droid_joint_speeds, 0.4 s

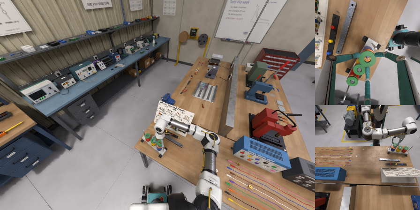R joints 80 31 -81 98 -98 95 107, 474 -35 175, -1 0 -100, -76 65 0, 52, tips 0 -33 199, 28 16 199, -27 16 199. Torso joints 491. Base. Camera 58 -7 1137, 68 -1 -73, -2 -100 0

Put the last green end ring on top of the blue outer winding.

[-0.03, -0.01, -0.02, -0.02, -0.03, -0.03, 0.00, 0.79, 0.000, 0.000, 0.000, -0.002, 0.000, -0.001, 0.000, 0.000, 0.000, 0.000, 0.000, 0.000, 0.000]
